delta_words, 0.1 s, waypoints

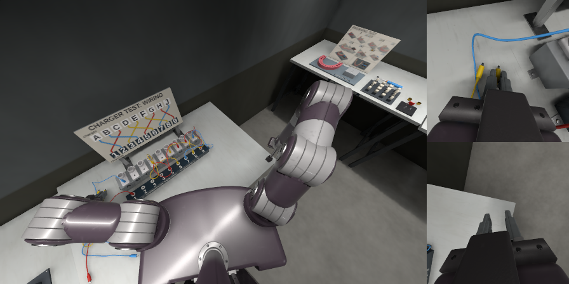R 351 721 415, 22 89 41, 88 0 -48, 32. L -647 884 191, -11 71 70, 99 0 15, 11. Base. Camera 904, 0 85 53, 100 0 0

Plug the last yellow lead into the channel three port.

R right 0 tipaway 0 L up 18 tipaway 0 close 11 B500500500
